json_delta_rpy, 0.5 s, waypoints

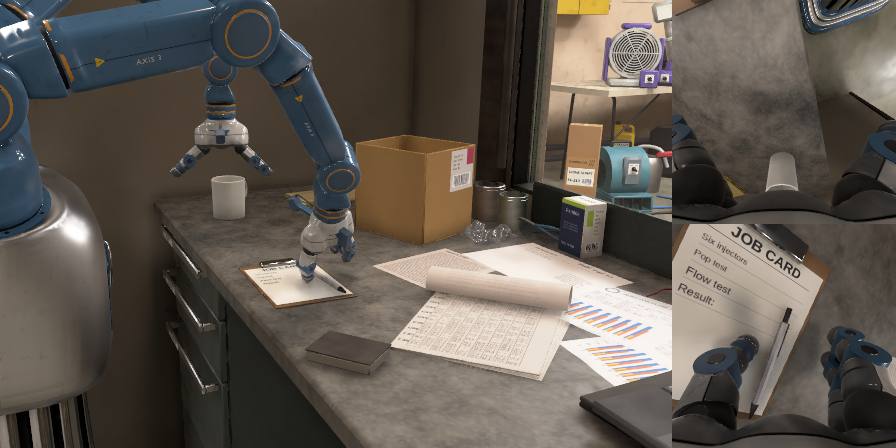R 566 31 42, 8 45 -89, 89 36 27, 66, tips 0 -37 122, 15 52 123, -15 52 123. L 461 312 156, 0 0 -100, -97 24 0, 115, tips 0 91 100, 15 -91 103, -15 -90 104. Camera 65 -1131 464, 40 88 -27, 91 -41 1

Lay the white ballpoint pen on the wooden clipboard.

{"right": {"position": {"x": -16.6, "y": -43.4, "z": 43.7}, "rotation": {"roll": -3.8, "pitch": 5.5, "yaw": -9.8}, "grip": 1.00, "thumb": {"thumb_x": 0.0, "thumb_y": -38.4, "thumb_z": -7.9}, "index": {"index_x": 0.0, "index_y": 18.0, "index_z": -5.1}, "middle": {"middle_x": 0.0, "middle_y": 18.9, "middle_z": -5.4}}, "left": {"position": {"x": 1.0, "y": -0.1, "z": -0.6}, "rotation": {"roll": 0.0, "pitch": 0.1, "yaw": 0.0}, "thumb": {"thumb_x": 0.0, "thumb_y": 0.3, "thumb_z": 0.1}, "index": {"index_x": 0.2, "index_y": 0.3, "index_z": -0.2}, "middle": {"middle_x": 0.0, "middle_y": -1.7, "middle_z": -2.1}}}
